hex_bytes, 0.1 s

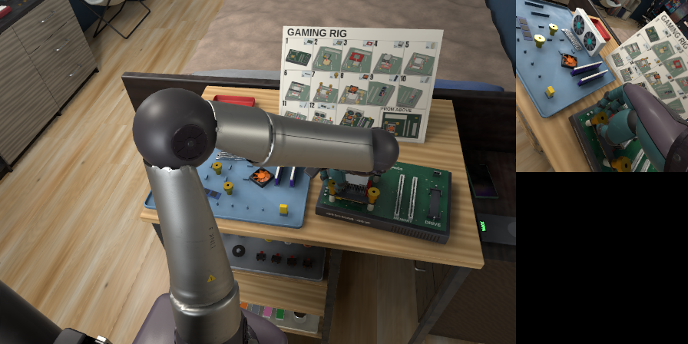R 115 668 565, 0 100 0, -27 0 96, 11, tips 8 34 123, 25 58 124, 1 62 124, -10 43 56, -22 42 51. Base. Camera 774, -6 73 68, 100 8 0

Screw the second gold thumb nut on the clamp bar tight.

800800800800800800FE98148018037F27E27F98048107FD800800800800800800800800800
